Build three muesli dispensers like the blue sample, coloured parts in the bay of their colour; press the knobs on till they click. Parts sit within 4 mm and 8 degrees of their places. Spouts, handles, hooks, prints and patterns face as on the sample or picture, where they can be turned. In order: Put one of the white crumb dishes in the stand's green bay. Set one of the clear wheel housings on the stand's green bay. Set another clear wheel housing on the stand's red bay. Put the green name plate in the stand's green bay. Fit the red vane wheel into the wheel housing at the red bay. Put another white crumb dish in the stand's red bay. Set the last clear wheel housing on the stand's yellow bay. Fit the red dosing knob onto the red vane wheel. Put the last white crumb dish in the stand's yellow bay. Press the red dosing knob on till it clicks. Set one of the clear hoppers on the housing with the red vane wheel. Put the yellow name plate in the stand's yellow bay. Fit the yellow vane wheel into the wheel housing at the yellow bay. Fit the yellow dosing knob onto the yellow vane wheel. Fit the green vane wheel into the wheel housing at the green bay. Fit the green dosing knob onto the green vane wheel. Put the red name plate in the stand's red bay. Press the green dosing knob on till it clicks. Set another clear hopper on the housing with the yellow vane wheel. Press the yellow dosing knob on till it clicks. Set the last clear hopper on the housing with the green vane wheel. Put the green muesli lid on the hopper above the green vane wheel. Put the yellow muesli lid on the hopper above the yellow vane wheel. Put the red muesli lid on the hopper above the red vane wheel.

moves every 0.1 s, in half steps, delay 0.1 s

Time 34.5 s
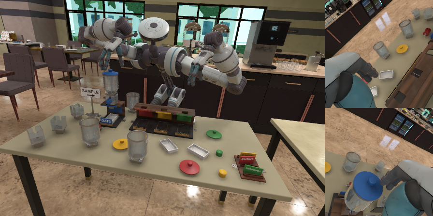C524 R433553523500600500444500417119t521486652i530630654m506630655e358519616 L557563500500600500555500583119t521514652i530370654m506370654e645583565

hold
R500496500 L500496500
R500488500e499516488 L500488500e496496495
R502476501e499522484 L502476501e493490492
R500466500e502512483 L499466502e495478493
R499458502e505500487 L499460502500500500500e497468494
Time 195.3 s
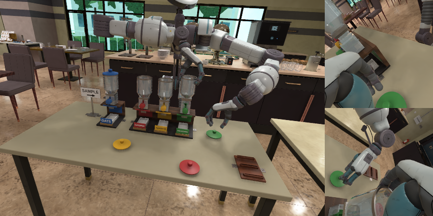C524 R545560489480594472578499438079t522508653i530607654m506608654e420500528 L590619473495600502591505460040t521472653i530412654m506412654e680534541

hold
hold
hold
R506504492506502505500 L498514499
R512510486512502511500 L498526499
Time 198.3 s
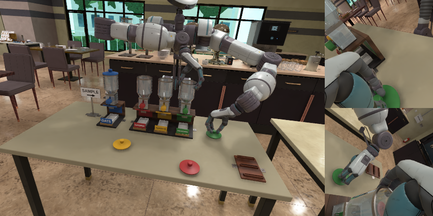C524 R546566489479594472578499437083t522505653i530608654m506609654e422503527 L590629473496600502591505459011t522457653i530428654m506425654e678539540

Rt500491500i500510500m500508500 Li499510497
Rt500490500i500511500m500510500 L500486500t502485495
Ri500508500m500508500 L500464500e508480502
R501486503 L497438501t502484495i500511496e513468505
R503464506 L492418503500498500500m501506497e515466506
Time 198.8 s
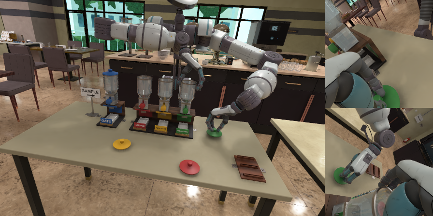C524 R546566489478594472578499437107t522494653i530622654m505621655e422503527 L590624473496600502591505459010t522457653i530428655m505425654e679537540

R502440505499504497500 L488404505t502483495m501507497e515466506
R494426499499508497500 L486394506e515464506
R474422480499520493500 L481386506502498501500e512462504
R448432457499534488500 L479384505e510462503
R427448437497544485500t499504500i500496500m500497500 L478384507500498500500e508466502
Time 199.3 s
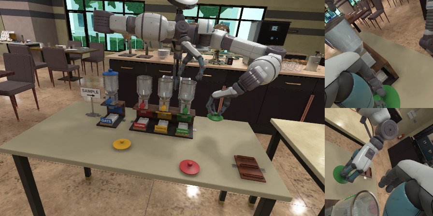C524 R543550487480594473571496430108t522494653i530622654m506622655e420495528 L586598475495600502592505461010t522457653i531429655m506425654e683528542

R415466429498548483500t499507500i500492500m500493500 L478388509500498500500e505468498
R412478426498550483500t500510500i500490500m500490500 L476386508502496501500e503466495
R412488423498552486500t500510500i500490500m500489500 L478386507e499466493
R412494421497552487500t500510500i500490500m500489500 L474386507502498501500e495468488
R413498424497552487500t500511500i500489500m500489500 L465388511500498500500e490470484
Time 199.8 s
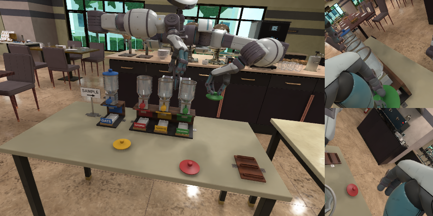C524 R521542469484597481533487407083t521506653i530609655m506610655e410495536 L580568477495600502593505463010t522457653i531429655m506425654e684519541

R412510426499552488500t500509500i500495500m500495500 L451400517500496500500e485474477
R413518424498554490500t500503500i500495500m500496500 L435408521500496500500e476476467
R416536427498554490500t500498500i500499500m500499500 L416432527e467482458
R421550430498554490500t500502500i500496500m500498500 L403458531502498501500e462486456
R430560439500552491500t500500499i500499500 L399482534502496501500
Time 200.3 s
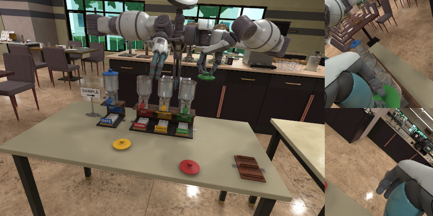C524 R499547450487598488485486402067t521513653i530601655m506601655e407499538 L564545482495600501594505466010t522457653i531429655m506425654e679512534

R442564447501546494500t500501500i500499500 L406496530
R454562458500538496500t500501500 L426514525
R464554466499532497500e515524488 L453532516
R476534476498522499500 L478534507
R491516491 L494520503
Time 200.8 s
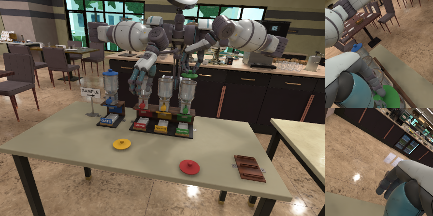C524 R485562439490599493450489414064t522516653i530599655m506600655e410508535 L545548488496600502594505467010t522457653i531429655m506425654e670513525

hold
hold
R500500500500500500500
L501506498
L505516498e504498505
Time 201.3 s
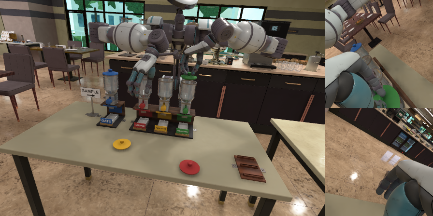C524 R485563438490599493449488415064t522516653i530599655m506600655e411509534 L545549489495600502594505467010t522457653i531429655m506425654e669514525

L504522500t503483495
L504518502
L502516501
R499500502 L500514500
L498512499
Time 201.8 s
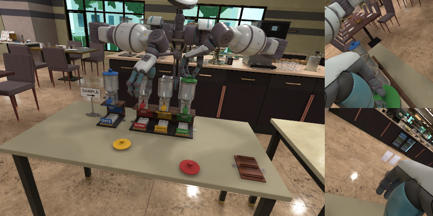C524 R485563438490599493449488415064t522516653i530599655m506600655e411509534 L545554489495600502594506467010t522457653i531429655m506425654e670515526

L500510500
hold
hold
hold
R494508499501512498500t500502500i500498500m500498500 Lt502487496i499508497m501506497
R486516497502522496500t500505500i500495500m500495500 Lt501496499i500503499m500502499
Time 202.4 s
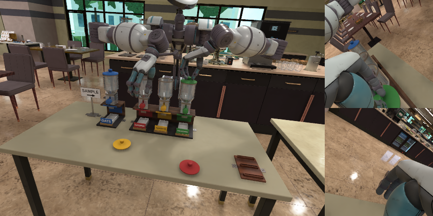C524 R485563438490599493449488415064t522516653i530599655m506600655e411509534 L545555489495600502594505467010t522457653i531429655m506425654e670516526

R482526495502532496500t500508500i500492500m500491500 Lt500501500i500499500m500499500
R478530495502538496500t500510500i500495500m500494500
R473536495503546495500t500504500i500495500m500495500e527520482 Lt500501500i500499500m500499500
R471538494505550496500t500503500i500496500m500496500 Li500499500m500499500
R470540493504552497500t500499500i500499500m500499500 Lt500503500i500497500m500497500
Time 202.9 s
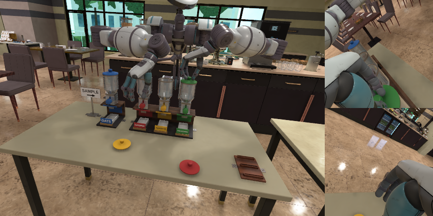C524 R480569437493600497426493434046t522525653i530592655m506592655e415514531 L545555489495600502594505467014t522459654i531427655m506423654e670515526

R470542493505552498500t500504499i500497499m500498499e536526478 L500500500t500507500i500491500m500493500
R470540493505554498500t500501500i500499500m500498500e537504476 Lt500510500i499489500m500490500
R469542495507554499500m500499500e540484475 L500494500t500510500i499488500m500490500
R467538494506552501500t500507499i500496500m500498500e539474477 L500476496500498500500m500494500
R469538495506552501500t500501500i500499500m500499500e544476476 L500462487m500498500
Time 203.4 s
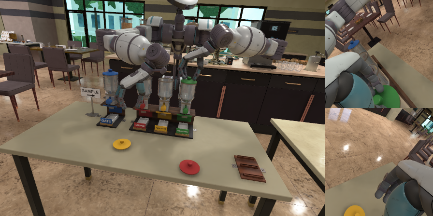C524 R472580436496600505403498475041t522527653i530588654m506588654e424517526 L545555489495600502594505467034t522469654i530416655m506413655e670516526

R469540495506552501500t500503500i500498500m500498500e547480475 L501466460500494500500i500499500m500501500
R470538493506552501500t500498500i500502500m500501500e550482474 L498478429500490500500
R471536492508548502500t500498500m500501500e550486477 L498492404500486500500
R474534493507542504500e549488478 L499496394500486500500
R479526493505534503500e545490483 L499498389498486499500
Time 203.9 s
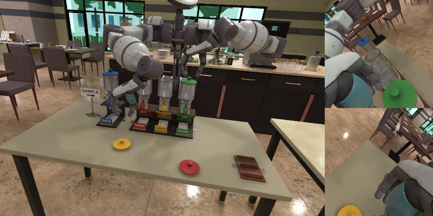C524 R464590435500599512402497521038t522529653i530587654m506588654e436512520 L545548476495600502596505474040t522472654i530412655m506412654e666513522

R484518496504526502500e537494485 L499502389498484499500
R491508500502516501500e522496491 L497508388498482499500
L496518390498482499500
L497528393498484499500e451502468
R500502500 L498542395498482499500e454508472
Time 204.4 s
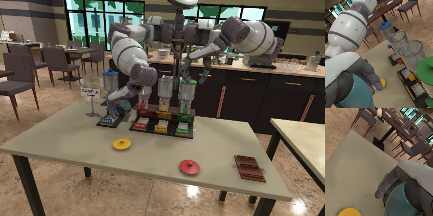C524 R461594435501599515409495540040t522528653i530588654m506588654e444510517 L545550447495600502599505488040t522472654i530412655m506412654e654513513

L499558402497480501500e458518476
L498572413496482500500e461528480
L500584426496482498500e465532484
L499592436498482499500e468536488
L499602445497482501500e472540492
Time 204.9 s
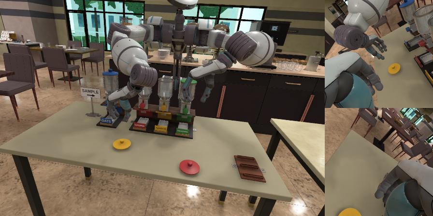C524 R461594435501599515408495540040t522528653i530588654m506588654e444511517 L544565423495600501600505503040t522472654i530412655m506412654e643518506

L498604452496484500500
L500606457496484498500
L499608459498484499500
L499606459497484501500e467544494
L499604459497486501500e463542494
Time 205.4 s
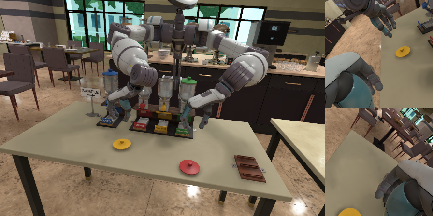C524 R461594435501599515408495540040t522528653i530588654m506588654e444510517 L544591411495600500598505518040t522472654i530412655m506412654e634530504

L499596463498486499500e460540495
L499588472498488499500e461540498
L498574481e469534500
L498560490e477528501
L498538499498498499500e490518502
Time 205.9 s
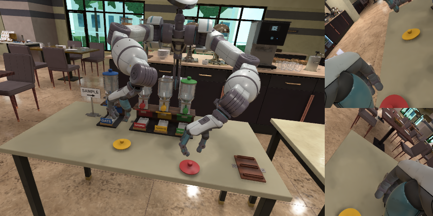C524 R461594435501599515408495540040t522528653i530588654m506588654e444510517 L544614402495600500596505528040t522472654i530412655m506412654e624539503

hold
hold
hold
hold
hold
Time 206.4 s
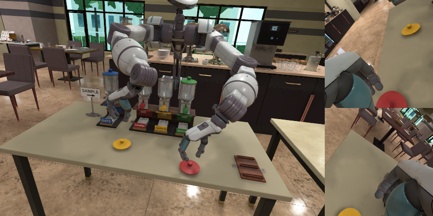C524 R461594435501599515408495540040t522528653i530588654m506588654e444511517 L544619402495600499596505528040t522472654i530412655m506412654e622542503

R498500499
R499500497
hold
hold
hold
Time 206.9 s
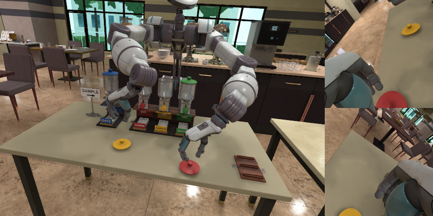C524 R461594434501599515408495540040t522528653i530588654m506588654e444511516 L544619402495600499596505528040t522472654i530412655m506412654e622542503

hold
Re506482497
Re514464494
Re522454493
Re523454494
Re526456493
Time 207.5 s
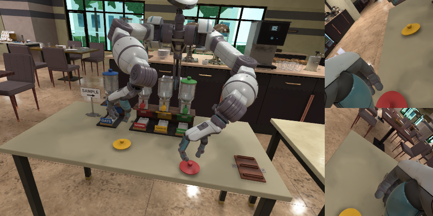C524 R461595434501599515408495540040t522528653i530588654m506588654e447505516 L544619402495600499596505528040t522472654i530412655m506412654e622542503

R499500502e529456492
Re531458493
Re534458495
Re537464494
Re537468494
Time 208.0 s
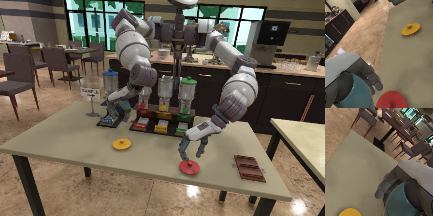C524 R461594435501599515408495540040t522528653i530588654m506588654e454494514 L544619402495600499596505528040t522472654i530412655m506412654e622542503

Re531474496
R498500499
hold
hold
hold
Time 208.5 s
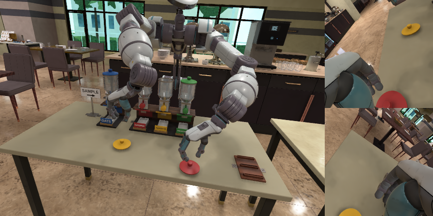C524 R461594434501599515408495540040t522528653i530588654m506588654e460489513 L544619402495600499596505528040t522472654i530412655m506412654e622542503

hold
R502520501e495522497
R502540501e491542495
R502562501e484566496
R500568496e483578498
